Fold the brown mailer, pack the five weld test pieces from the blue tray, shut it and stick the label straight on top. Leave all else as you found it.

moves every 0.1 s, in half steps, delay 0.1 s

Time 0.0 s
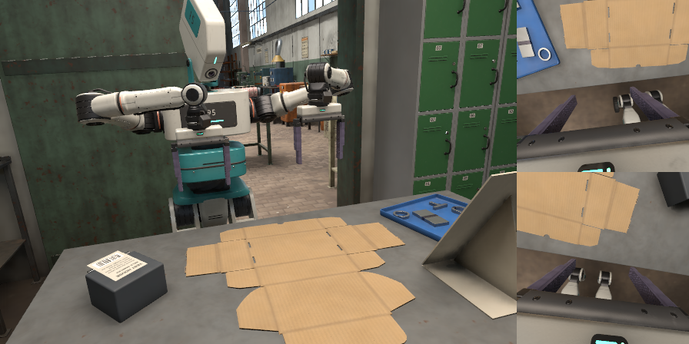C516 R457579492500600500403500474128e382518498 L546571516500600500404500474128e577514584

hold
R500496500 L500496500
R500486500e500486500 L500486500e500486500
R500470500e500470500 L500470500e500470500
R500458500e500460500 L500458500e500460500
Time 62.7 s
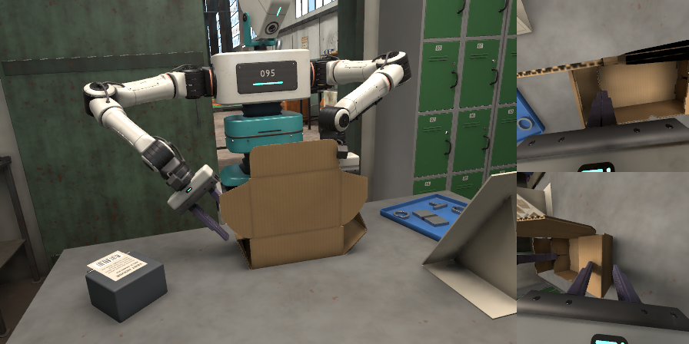C516 R482596452562578503422562496048e389512497 L544598464497600500402497481000e599504510

R533494504499482524500e551470455
R531498503497484525500e551470458
R528502503497488525500
R523508503496492527500
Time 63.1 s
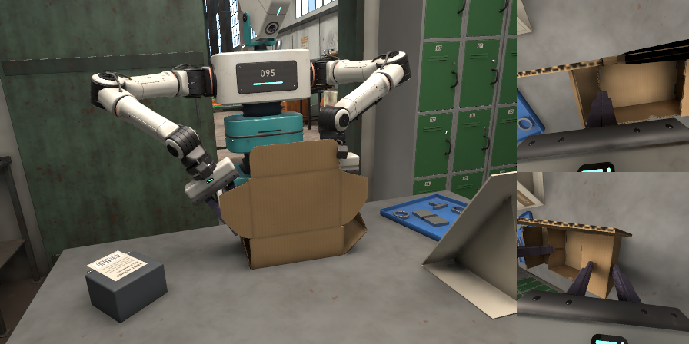C516 R489595454547588508413547485048e399506488 L544598464497600499402497480000e599504510

R514522500494496528500
R504538499494498531500
R500548497493500533500
R497554497493500535500
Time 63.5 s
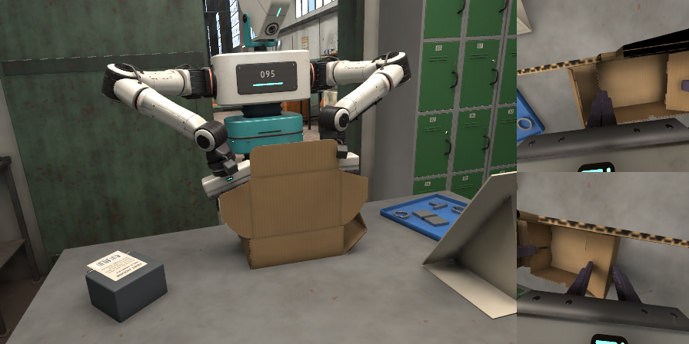C516 R491600454526596506406526480048e412502481 L544598464497600500402497481000e599504510

R496552496491500537500
R496544496493500535500
R497526497496500521500
hold
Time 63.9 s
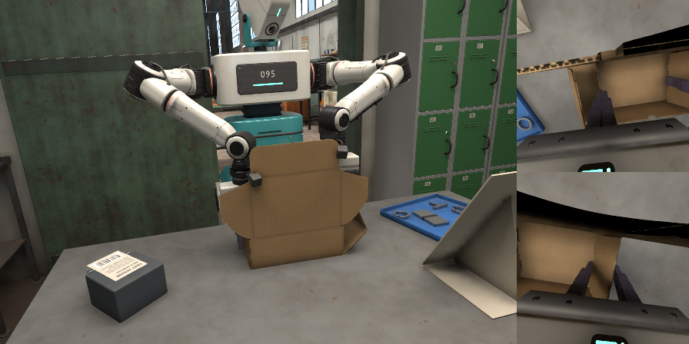C516 R490609454501600500402501480048e429501475 L544598464496600500402496480000e599504510

hold
hold
R493500496501500501460
R487500496
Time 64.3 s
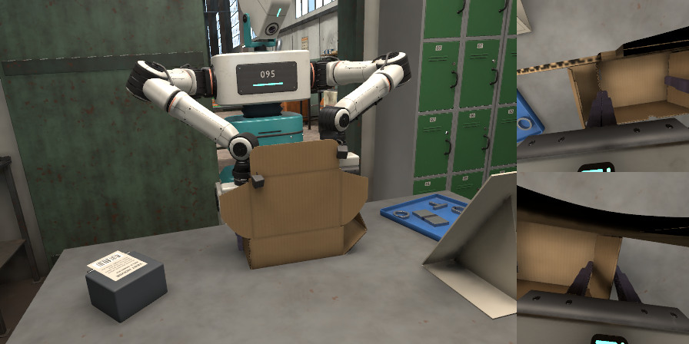C516 R490610454500600500402500480048e431501475 L544598464496600500402496481000e599504510

R484500496
R484498496
R486500494
hold
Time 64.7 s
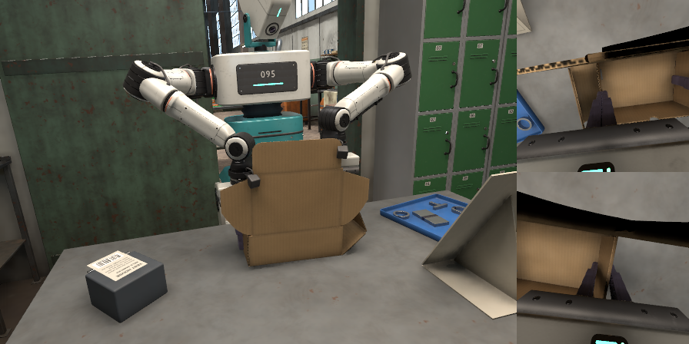C516 R487609453499600500402499480017e429501475 L544598464496600500402496481000e599504510

hold
hold
hold
R506500500500500497496
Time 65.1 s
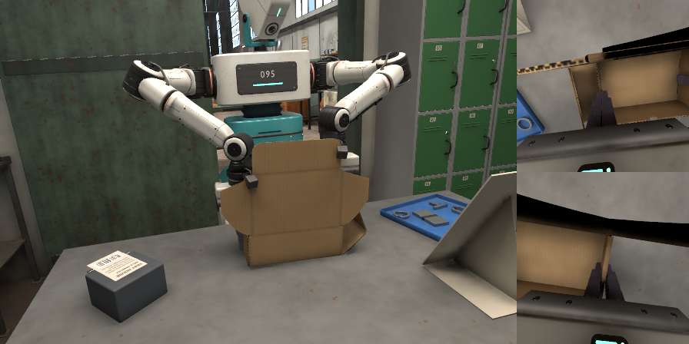C516 R486610453499600500402499480010e428501475 L544598464496600500402496480000e599504510

R506498500500500497504
hold
hold
R507500499501498496504
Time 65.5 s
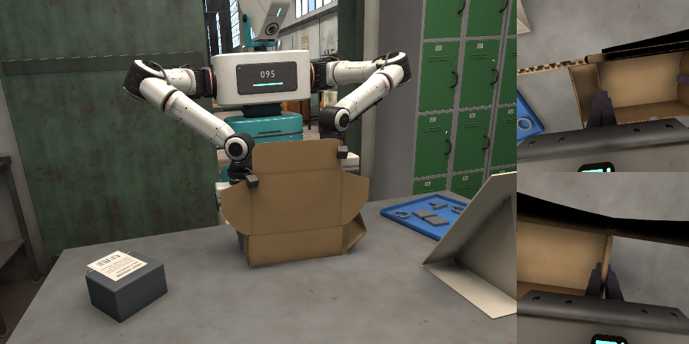C516 R486609453498600499402497481009e429501475 L544598464496600500402496480000e599504510

hold
hold
L503486503
L496450501499500499500e504464504
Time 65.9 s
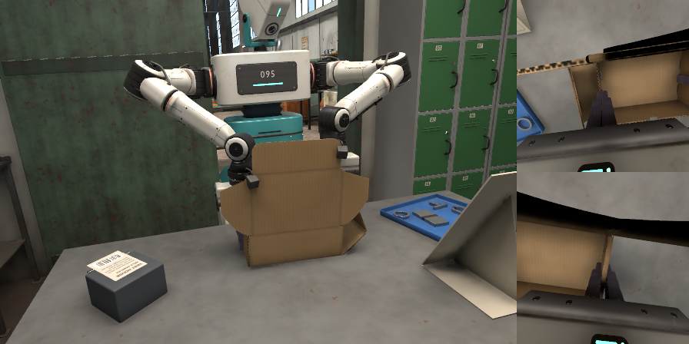C516 R486610453497600500402497480009e429501475 L544598464497600500402497480000e599504510

L472436500484506499500e501450504
L448454507470512498500
L436472507466514500500
R500500500 L435480503466516500500
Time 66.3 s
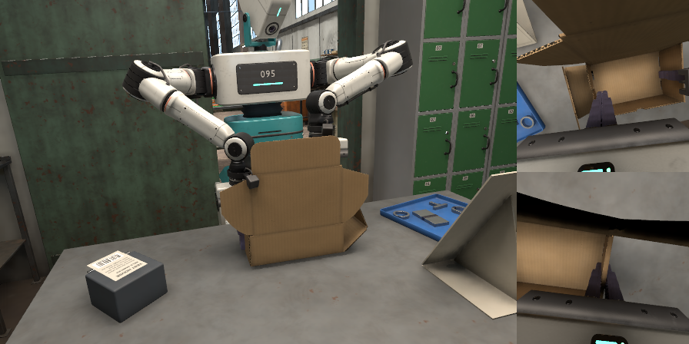C516 R487609453499600500402499480009e429501475 L536587466497599486401495487000e600496511

L434488504467516498500
L431492504466516500500
L431498501466516500500
L432500503467514501500
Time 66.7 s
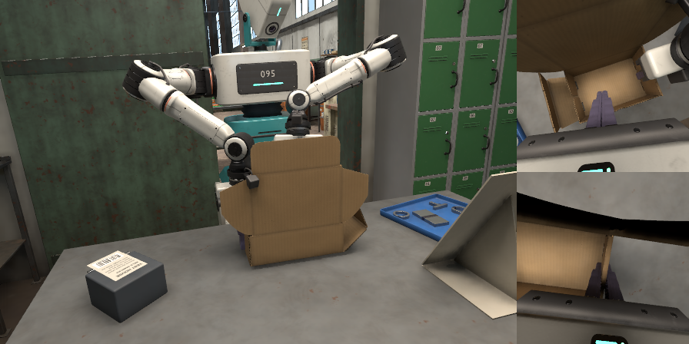C516 R487609453499600500402499480009e429501475 L522584466494592462400494500000e594492509

L429500503467514501500
L431500501466516500500
L431502501466516500500
L431504498466516500500
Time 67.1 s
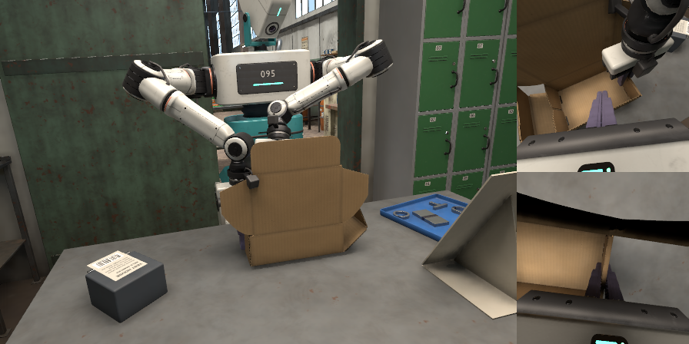C516 R487609453499600500402499480009e429501475 L506584467489580441401496513000e582496504

L431506493469514500500
L434508487473512501500
L436514481483508500500
L442520479
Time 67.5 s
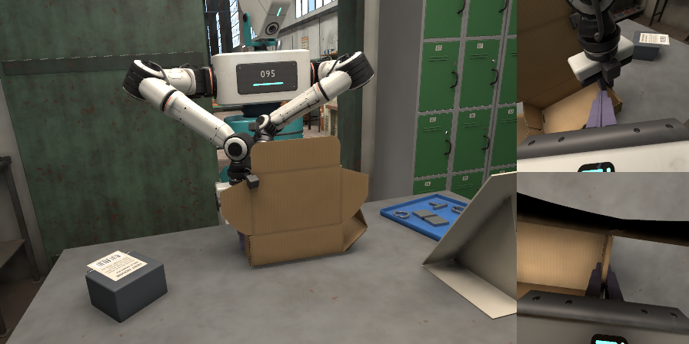C516 R487609453499600500402499480009e429501475 L491586465482566427403499523000e568503501

L463524486
R500502500 L489526497
R501510501 L503528506
R503516500 L504532510
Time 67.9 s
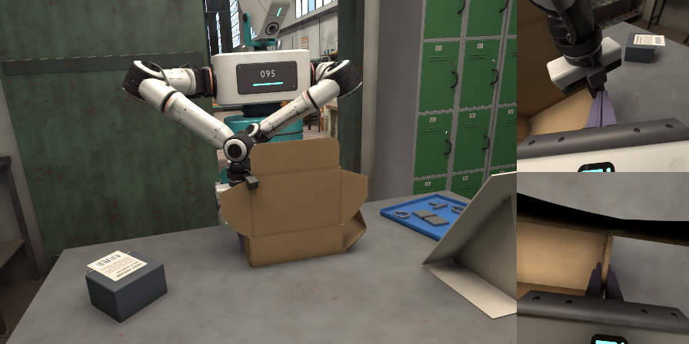C516 R487611453499600499402499480009e429501475 L485590462481564425403500524001e560508501

R500520500 L504534510
R499528499 L506542514
R499530499 L506544514
hold
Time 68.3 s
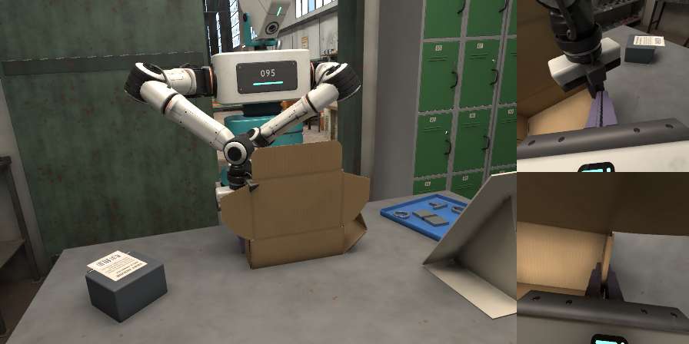C516 R487612453500600500402500480009e429503475 L485591463481560422403500524002e559511501

hold
hold
hold
hold
